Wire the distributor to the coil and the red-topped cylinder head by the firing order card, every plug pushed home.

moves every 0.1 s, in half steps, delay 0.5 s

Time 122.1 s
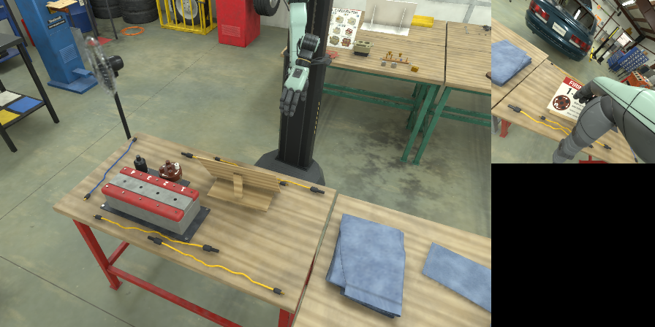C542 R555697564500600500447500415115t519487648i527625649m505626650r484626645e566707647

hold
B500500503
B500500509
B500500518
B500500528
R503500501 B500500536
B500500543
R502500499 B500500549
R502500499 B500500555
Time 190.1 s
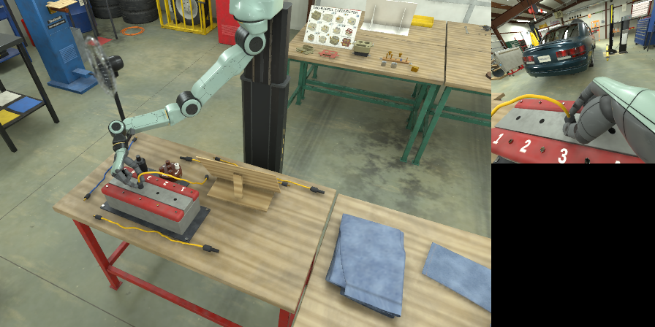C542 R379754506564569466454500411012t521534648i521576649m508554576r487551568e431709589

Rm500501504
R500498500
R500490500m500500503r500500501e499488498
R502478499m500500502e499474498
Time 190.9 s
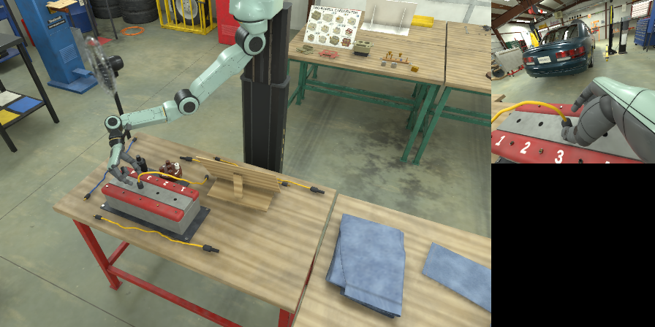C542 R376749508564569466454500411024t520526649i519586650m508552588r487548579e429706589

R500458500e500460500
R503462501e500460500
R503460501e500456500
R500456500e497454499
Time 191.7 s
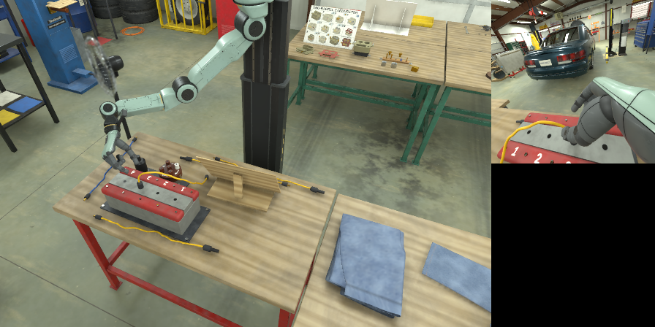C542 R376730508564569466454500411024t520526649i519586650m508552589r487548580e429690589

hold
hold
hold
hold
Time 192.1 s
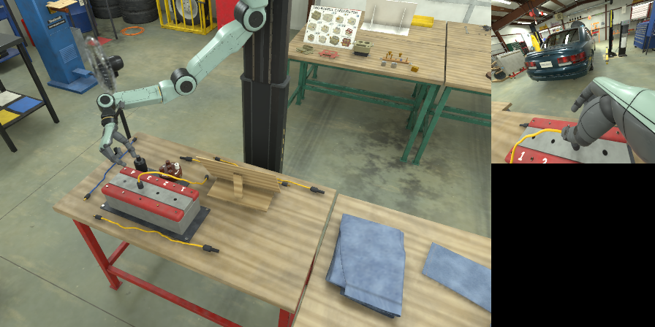C542 R376721508564569466454500411024t520526649i519586650m508552589r487548580e429680589

hold
R516506507502502496500t499502500i500498500
R532516513505506492500t500506500i501494500
R549528519508510490500
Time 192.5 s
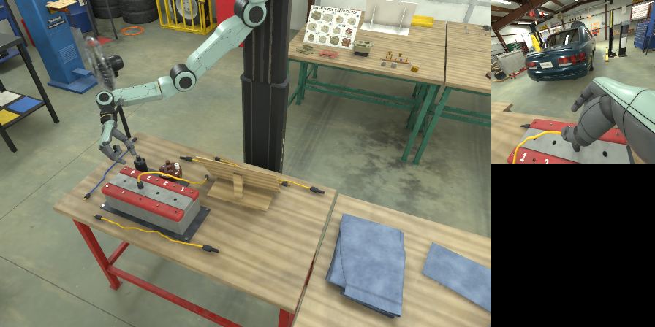C542 R376719508564569466454500411024t520526649i519586650m508552589r487548580e429674589

R560534521511512488500t500505499i501494499
R568540526513516487500t499500500i500498500
R571540526515520486500t500504499i500495499
R574542527518524487500t501512497i502488497m500500497r500501497
R577544525519528486500t500500501i500501500m500501500r500501500
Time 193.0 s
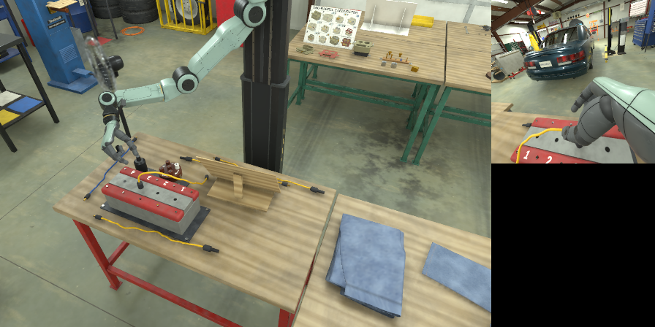C542 R379720509565568466452503413021t520528649i520584650m508552589r487548580e433680590

R581546524521532484500t499496501i499505501m500500501r500500501
R579542521522536486500
R576538516524540485500
R567532510525542484500
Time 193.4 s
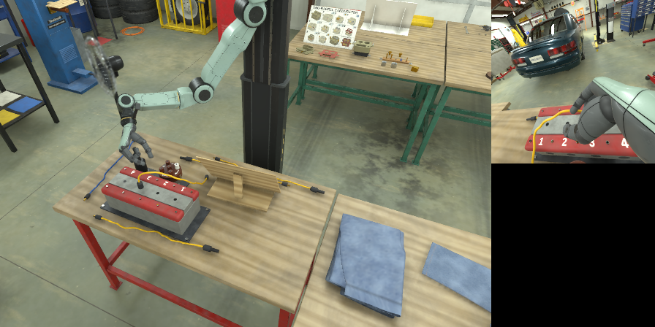C542 R394729514567565464441516421014t519532648i521579650m508552590r487548580e449696596

R554524504524544485500
R543520497520546487500
R535520492518546487500
R532526494513540487500
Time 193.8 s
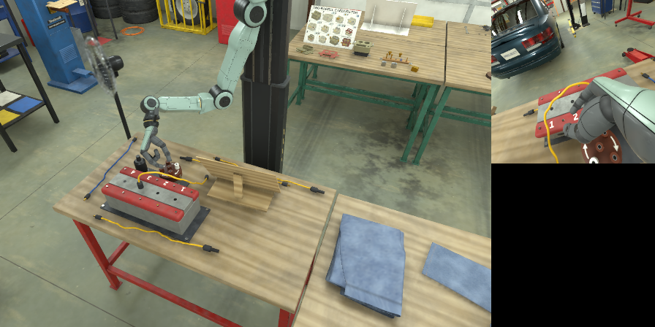C542 R411738520563565457426534442013t519533649i520579650m508552590r487548580e471709604

R529532501510532489500
R524534504506524491500
R518528505503516493500
R509516504502508496500
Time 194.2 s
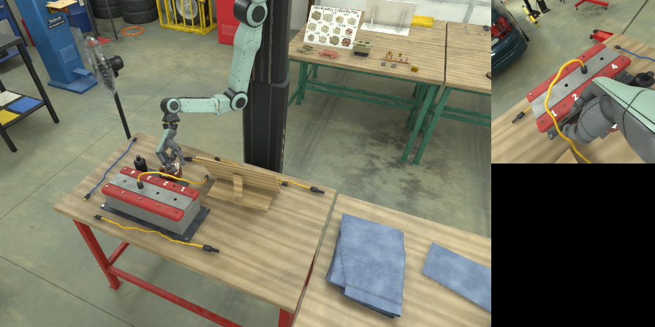C542 R423744520554566448416550477014t519532649i520579650m508552590r487548580e487714608

R503504501
hold
hold
R507512489
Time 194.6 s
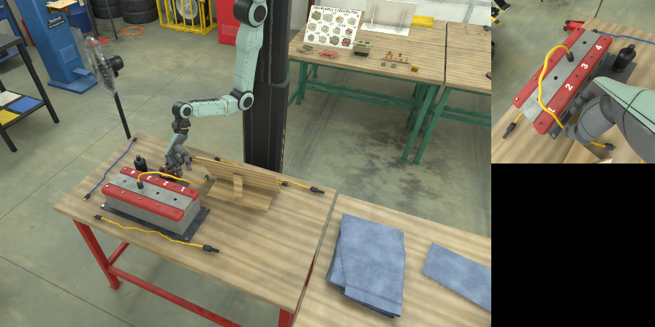C542 R429751520545567440419558504014t519532649i520579650m508552590r487548580e494716611

R515524479
R517528475
R516526476
R513520480
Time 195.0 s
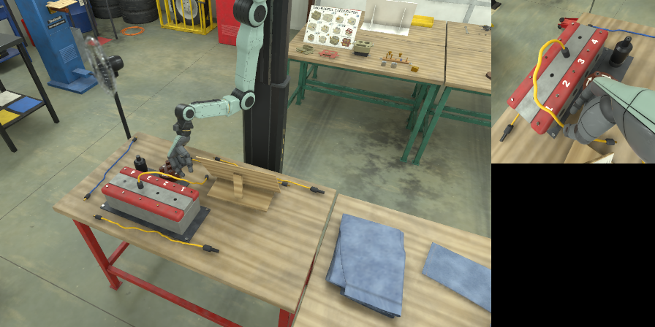C542 R430753520544566439420559507014t519532649i520579650m508552590r487548580e495716612

R510516486
R508510490
R507508493
R504506495
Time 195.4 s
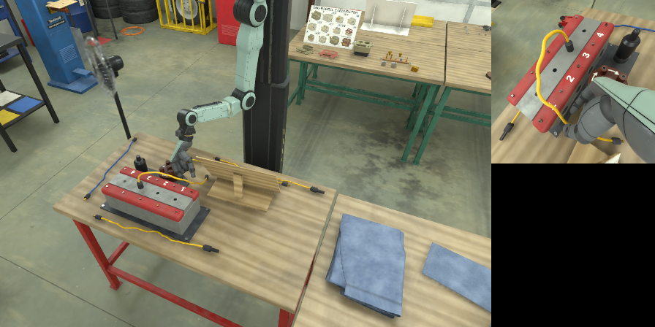C542 R433758516544566439420559507014t519532649i520579650m508552590r487548580e495716611

hold
hold
hold
hold
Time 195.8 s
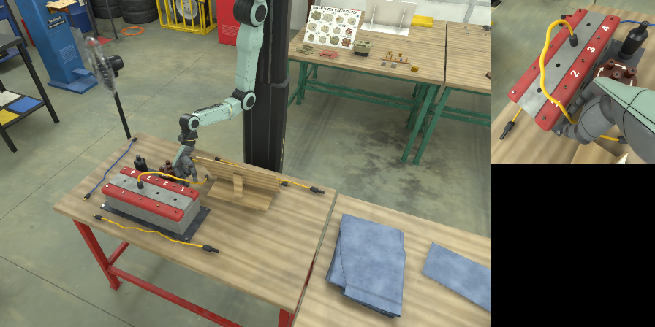C542 R436761512544566439420559507014t519532649i520579650m508552590r487548580e496716611

Rt500503500i500499500
Rt500506500i500496500
hold
Rt500505500i500496500
Rt500504500i500496500
Rt500504500i500496500
Rt500504500i500495500
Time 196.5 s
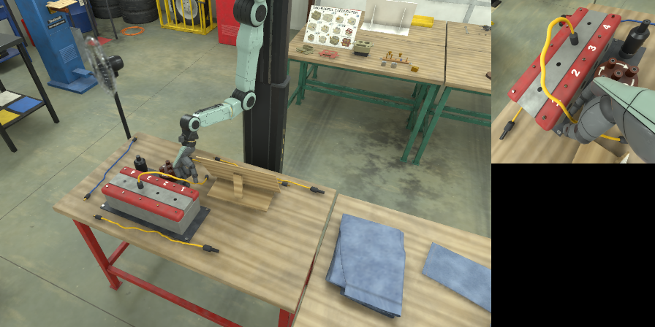C542 R436762512544566439420559507013t519534649i520579650m508552590r487548580e496716611

Rt500504500i500495500
Rt500504500i501495500
Rt500504500i501495500
Rt500505500i501495500
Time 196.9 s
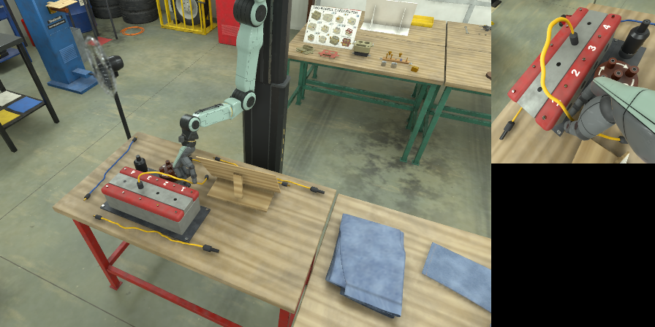C542 R436762512544566439420559507004t519540649i521574650m508552590r487548580e496716611

Rt500506500i501494500
Rt500508499i501493499
Rt500512497i501489497m500500499r500500499
Rt502527490i504475490m500500497r500500497
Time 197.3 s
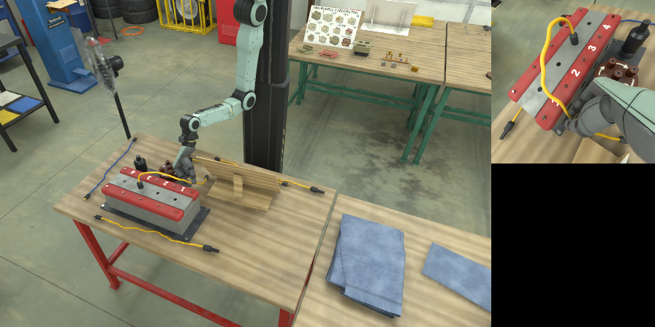C542 R436762512544566439420559507000t520544649i522569651m508552590r487548580e496716611

Rt504539483i507464483m500499496r500500496
Rt505542480i508461480m500500496
Rt504542480m500500496r500500496
Rm500500496
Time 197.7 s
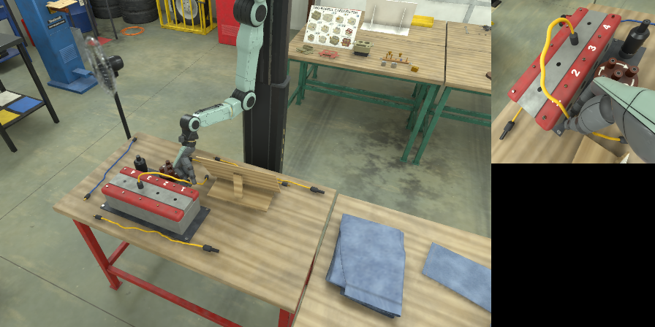C542 R436762512544566439420559507000t520544651i522566651m508552590r487548580e496716611

Rm500500496r500500497
Rm500500496r500501497
Rm500500496r500501497
Rm500500496r500501497
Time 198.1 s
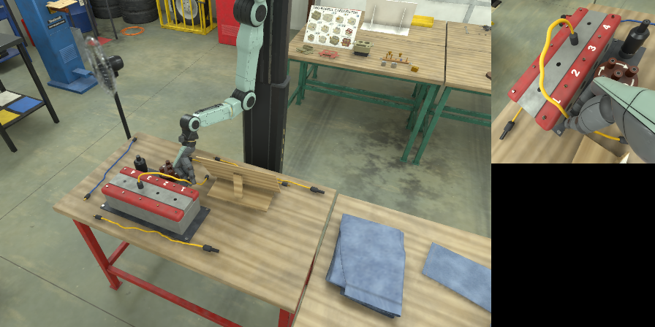C542 R436762512544566439420559507000t520545650i522562650m508552585r487548576e496716611

Rm500501497r500501497
R494492501504498500500
R489482505511496498500m500502499r500501498
R480468510518494498500m500501499r500502499
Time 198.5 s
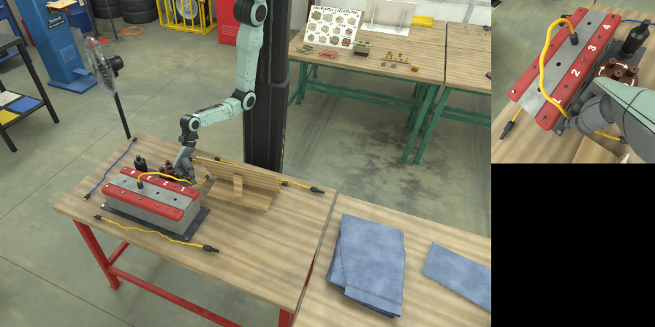C542 R436762512544566439420559507000t520546650i522562650m508552580r487549572e496716611

R474458514525492498500
R465442515531486500500
R459434521533480500500
R461440539528478506500
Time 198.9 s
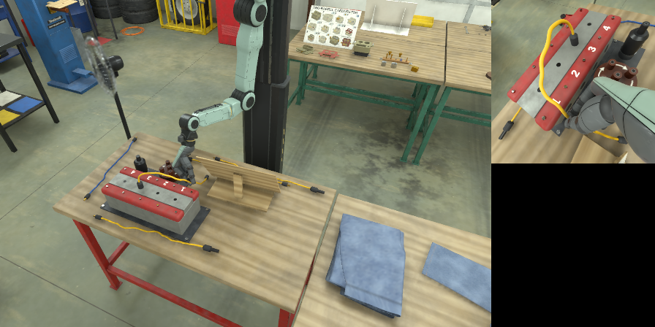C542 R435760512544568441420559508000t520546650i522562650m508553577r487550568e495716610

R466452555518476510500
R469460564510478512500
R467464568504482514500
R463468568499484513500
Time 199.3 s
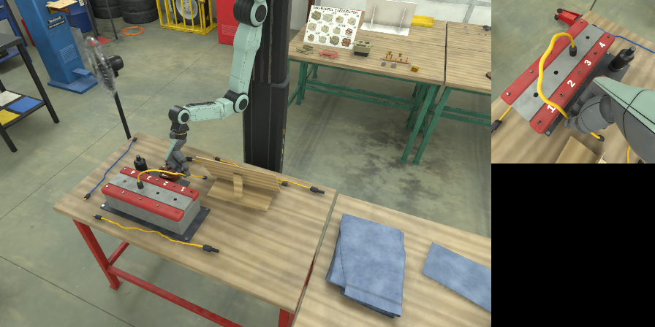C542 R429750517549577459419558512000t520546650i522562650m508554576r487552568e487713602

R456472565499486513500
R451478561502486511500
R448482561503486508500
R445486558503488508500
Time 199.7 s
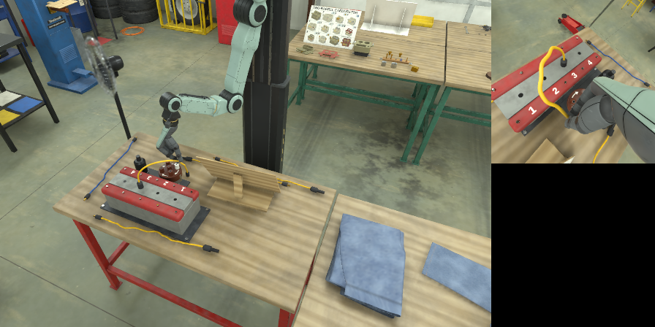C542 R421740530547585476413549506000t520546650i522562650m508554576r487552568e480711598

R441490556504490507500
R437496554506488506500
R435502550507488503500
R433510544507488503500
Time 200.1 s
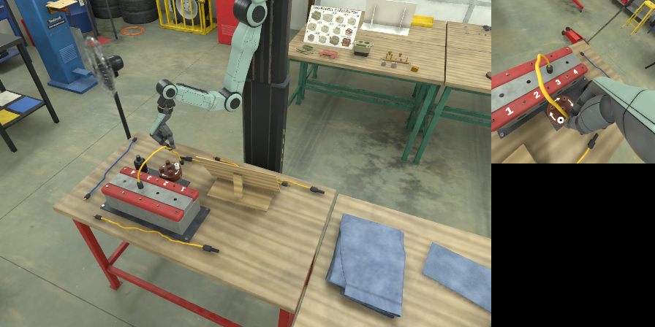C542 R411735544542589481409542495000t520546650i522562650m508554576r487552568e479712603

R437518539508488505500
R448522530505488504500
R459522521504490502500
R472518513504492502500
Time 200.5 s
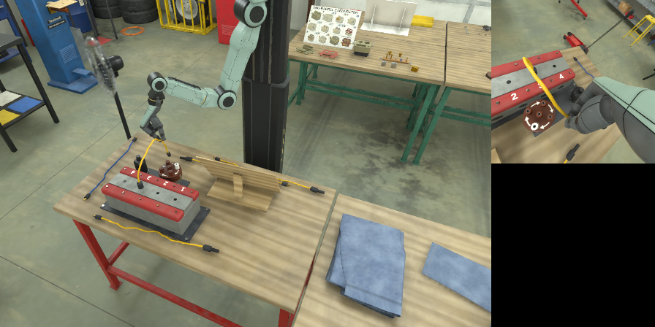C542 R397733557539591487408538488000t520546650i522562650m508554576r487552568e472710605

R483512506502496503500
R492506503502498503500
R498502501
hold
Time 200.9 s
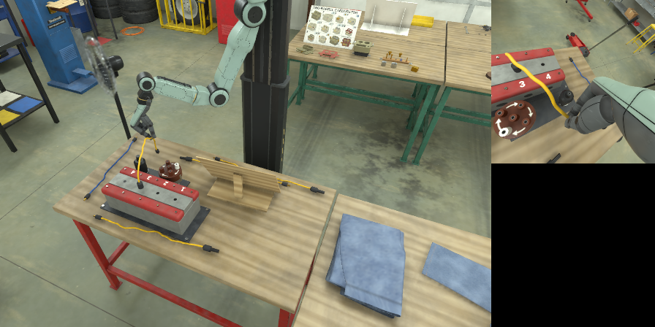C542 R385737565539592494409538482000t520546650i522562650m508554576r487552568e464707606

hold
hold
hold
hold
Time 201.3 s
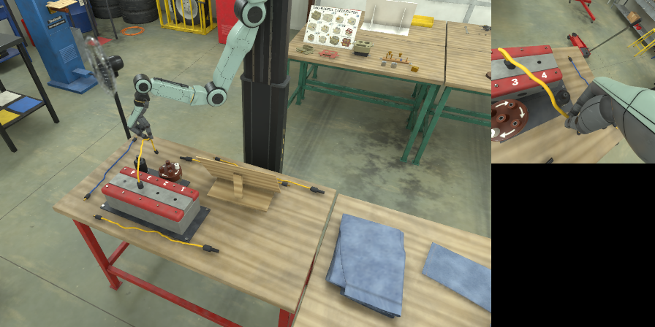C542 R381740567538592498409537479000t520546650i522562650m508554576r487552568e462706606

hold
hold
hold
R500502500
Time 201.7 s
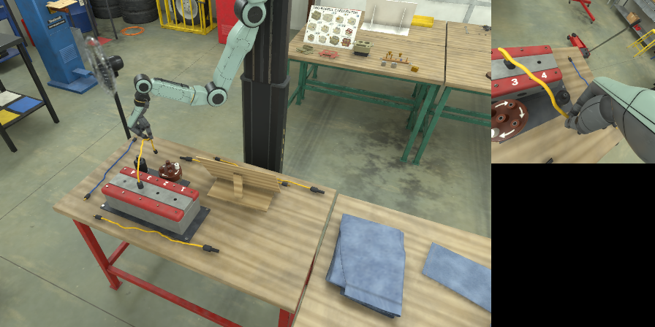C542 R381740567538593498409537479000t520546650i522562650m508554576r487552568e462706606

R502516499
R505534497
R514546489
R525548480
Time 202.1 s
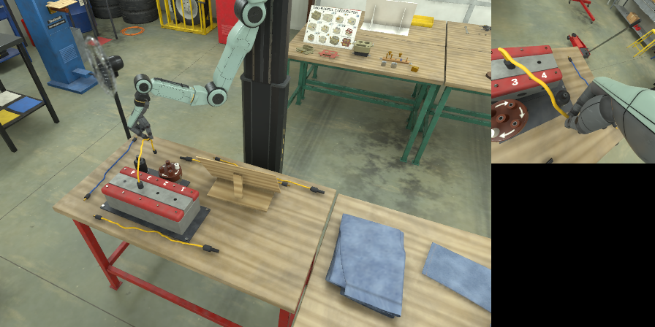C542 R381740567538593498409537479000t520546650i522562650m508554576r487552568e462706606

R535540473
R540528470
R538518474
R529510479
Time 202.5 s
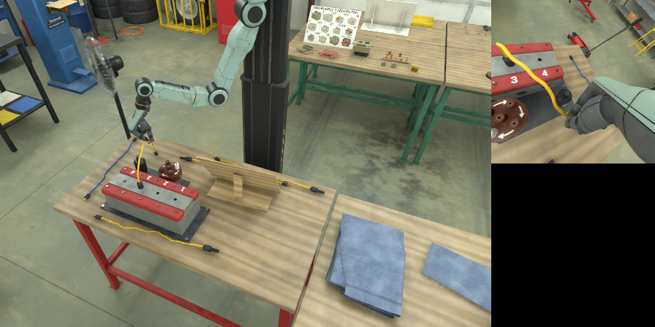C542 R382745566538592498409537479000t520546650i522562650m508554576r487552568e463707606

R516504488
hold
hold
hold
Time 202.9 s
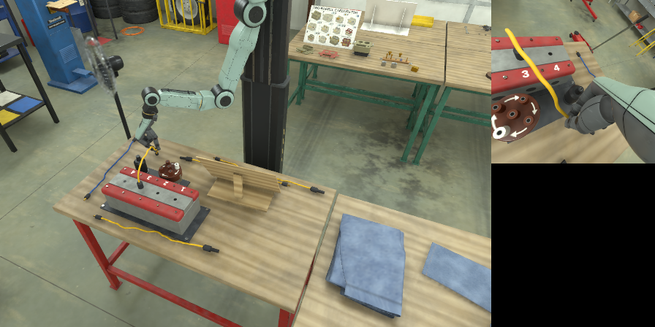C542 R389753560538593498409537479000t520546650i522562650m508554576r487552568e470709606

hold
hold
Rt504539481i507466482
Rt502524490i504481491m500499504r500498503
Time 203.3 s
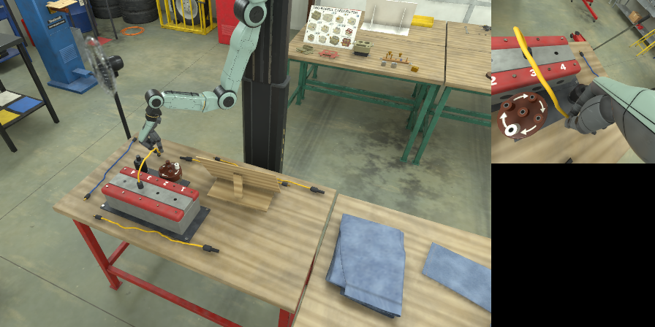C542 R392754558538593498409536479000t520546650i522562650m508554576r487552568e473710606

Rt500499497i499506499m500499507r500496508
Rt499485499i497519500m500497510r500499508
Rt500483499i498521499m500499509r500498508
Rt500485500i498517500m500499505r500499505
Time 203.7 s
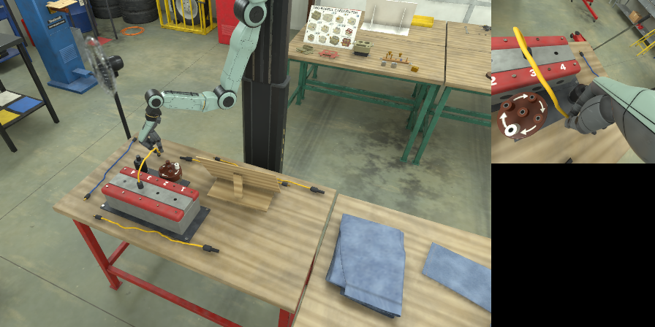C542 R392754558538593498409537479000t520546650i522562650m508554576r487552568e473710606

Rt500495500i499506500m500501503
Ri500499500
hold
R500498500t500501500i500498500
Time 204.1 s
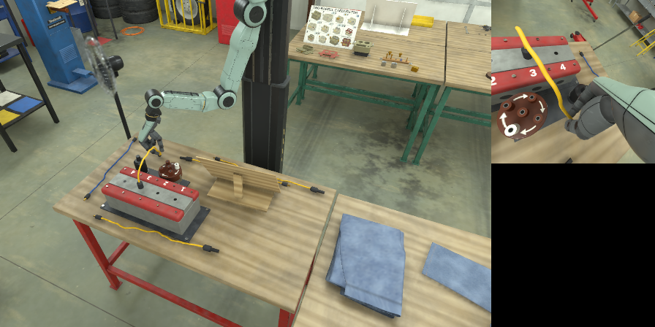C542 R392754558538593498409537479005t519538648i521574650m508551585r487549575e473710606

R498494501
R496486500
R491478501
R488470500
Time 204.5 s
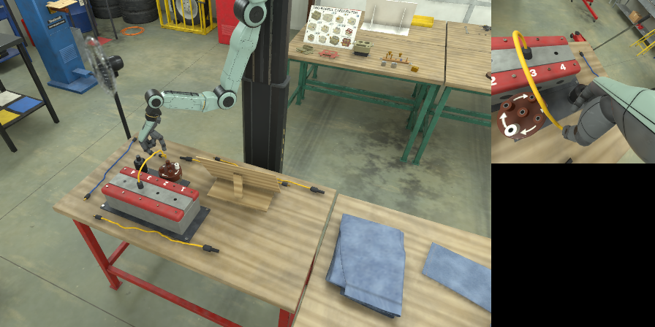C542 R392754558538593498409537479019t519529649i520584650m508552589r487548579e473710606

R488468503504500502500
R496472509513496513500
R503478517524492523500
R511484526534488531500
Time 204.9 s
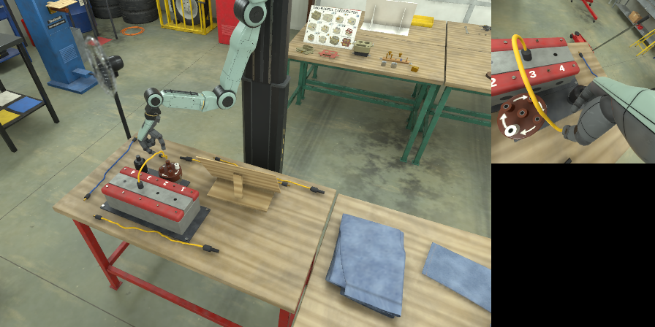C542 R391751558538593498409536479018t519530648i520583650m508552589r487548579e472710606

R513492532539486537500
R514502538541486538500
R514508541539486537500
R513514536534488531500
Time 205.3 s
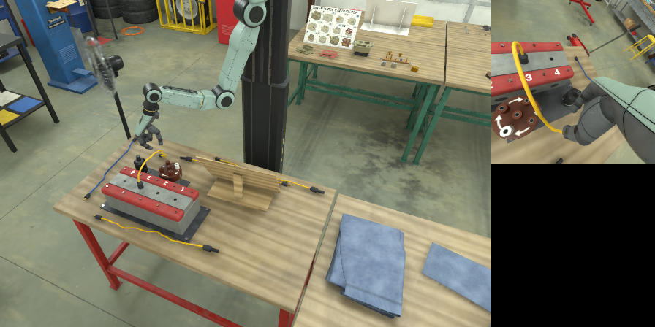C542 R389745560531595505407531479018t519530648i520583650m508552589r487548579e471709605

R512518530527490523500
R508518524522492517500
R505512516515494512500
hold
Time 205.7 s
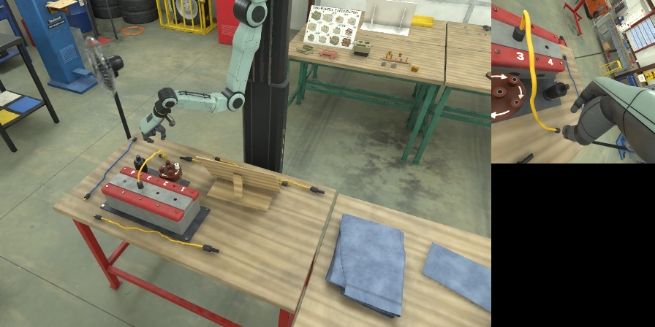C542 R391744569503594534404512476018t519530648i520583650m508552589r487548579e482713606

R501502502
hold
hold
R499486503496496498500
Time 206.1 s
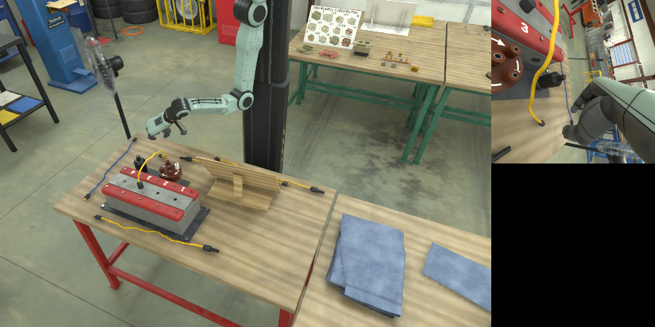C542 R392747576485585551404501471018t519530648i520583650m508552589r487548579e493716611

R495476508491490496500
R489492516487486494500
R484520527483482492500
R478550533482482490500
R476572534483484492500
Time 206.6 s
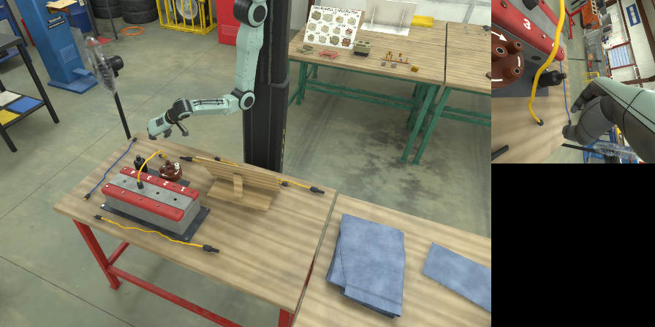C542 R392747576484584551405500470018t519530648i520583650m508552589r487548579e495716612

R480586529486486492500
R484586527487488494500
R488574522487490494500
R491562515488490496500
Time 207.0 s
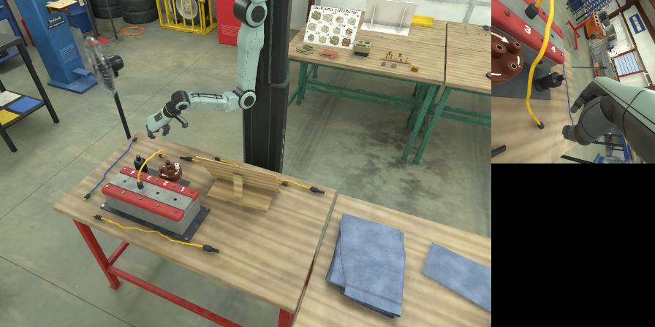C542 R389748580483590540409501458018t519530648i520583650m508552589r487548579e496716615

R494546509492492498500
R497532507494496499500
R499514503
R501504502498500501500
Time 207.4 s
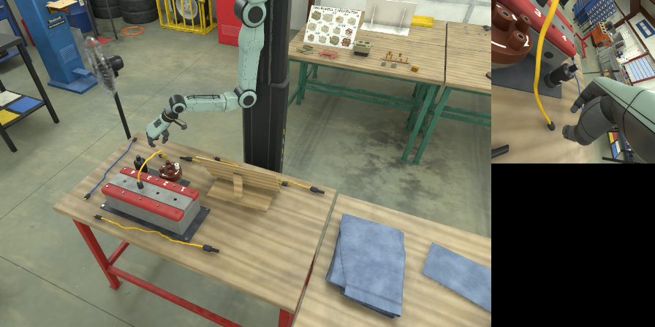C542 R385766586486595528414502449018t519530648i520583650m508552589r487548579e498716618

hold
hold
hold
R498518501
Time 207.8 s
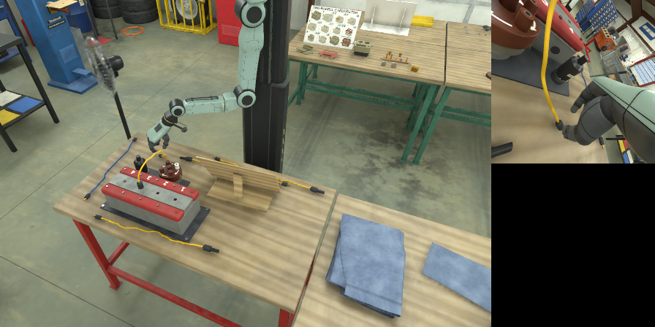C542 R384776588487597522416501445018t519530648i520583650m508552589r487548579e497716619

R498536504500498500500
R498540504
R498536504
R496530505497500499500
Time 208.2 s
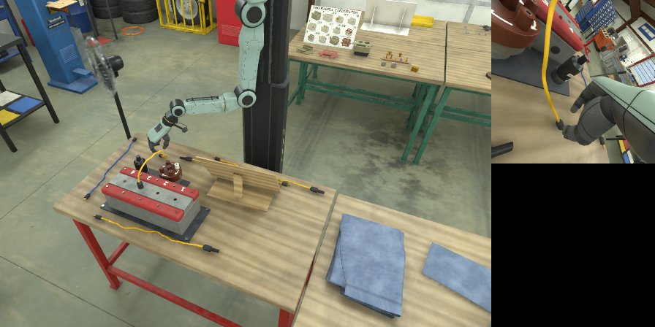C542 R384776588486597522416500445018t519530648i520583650m508552589r487548579e498717619

R499524506
R500518504
R499512503
R498506501
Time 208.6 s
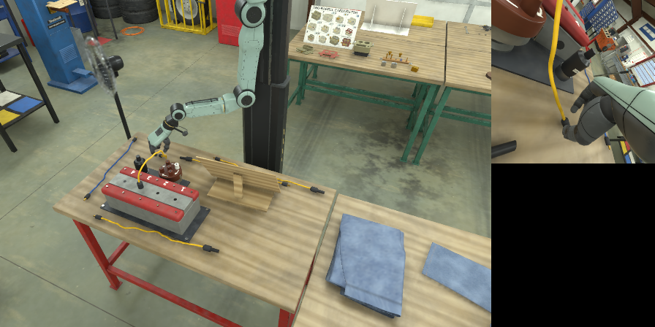C542 R383783589486597522417500444018t519530648i520583650m508552589r487548579e497716619

hold
hold
hold
Rt500503500i500497500
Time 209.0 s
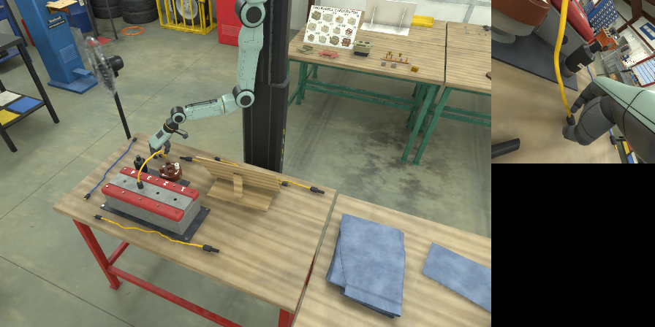C542 R383788590486597520417500444018t519530648i520583650m508552589r487548579e496716619

Rt500504500i500496500
Rt500504500i500496500
Rt500504500i501495500
Rt500504500i501495500
Ri501495500
Rt500503500i500496500
Rt500504500i500496500
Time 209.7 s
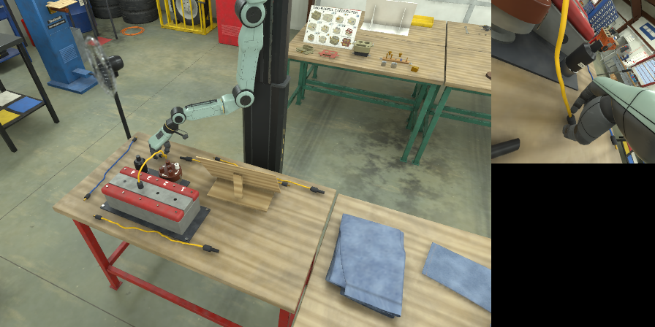C542 R383788590486597520417500444015t520532648i520581650m508552589r487548579e496716619

Ri500495500
Rt500505498i501494498
Rt501518494i503481493m500500497r500501497
Rt504531487i506470486m500500496r500500496
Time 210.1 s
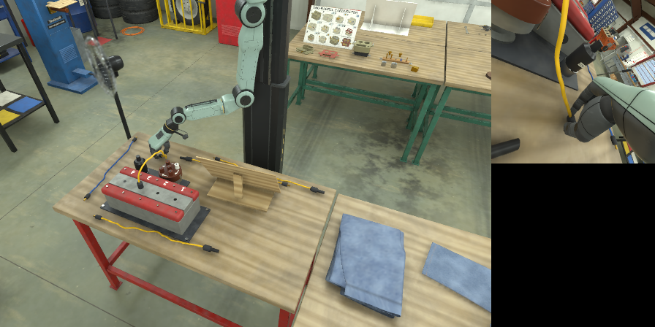C542 R383788590486597520417500444008t520537648i521575650m508552589r487548579e496716619

Rt504534485i506468484
Rt504534486i506468485m500500496r500500497
Rm500500496r500500497
R500500500t505533486i506467484m500500496r500500497
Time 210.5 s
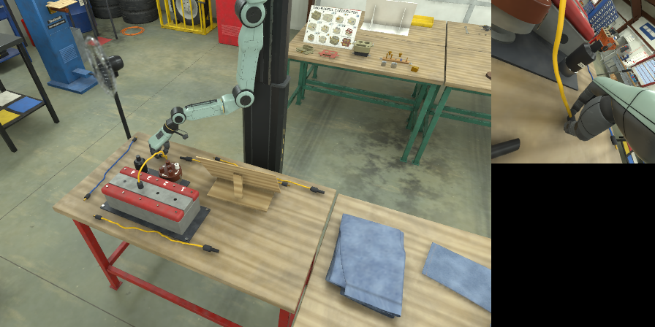C542 R383788590486597520417500444005t520538649i521572651m508552589r487548579e496716619

Rm500500496r500501497
Rm500500496r500501497
hold
R500494500m500501497r500501497
